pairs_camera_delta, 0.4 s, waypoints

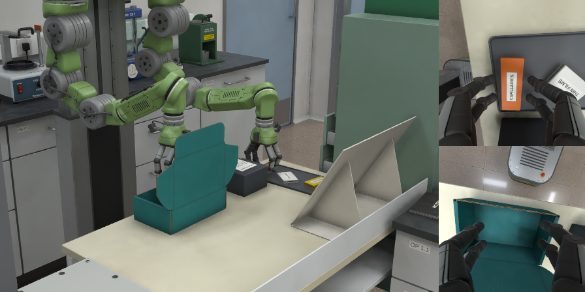R -131 75 1811, -1 94 33, 51 -28 81, 94, tips 18 -55 147, 18 55 147, -18 54 146, -18 -55 147. L 150 72 2127, -1 95 33, 74 22 -64, 53, tips 18 34 147, 18 -35 147, -18 -35 146, -18 34 147. Base. Camera 1607, 0 -94 -33

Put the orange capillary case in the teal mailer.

R: position x=+0 y=+0 z=+0 rotation rx=+0.0 ry=+0.0 rz=-0.1 grip=-1 thumb thumb_x=+0 thumb_y=+0 thumb_z=+0 index index_x=+0 index_y=-1 index_z=-1 middle middle_x=+0 middle_y=+0 middle_z=+0 ring ring_x=+0 ring_y=+0 ring_z=+0 | L: position x=+0 y=+0 z=+0 grip=-7 thumb thumb_x=+0 thumb_y=-8 thumb_z=+0 index index_x=+0 index_y=+0 index_z=+0 middle middle_x=+0 middle_y=+7 middle_z=+0 ring ring_x=+0 ring_y=-8 ring_z=+0 | base forward=+0 left=+0 turn_left=+0.0
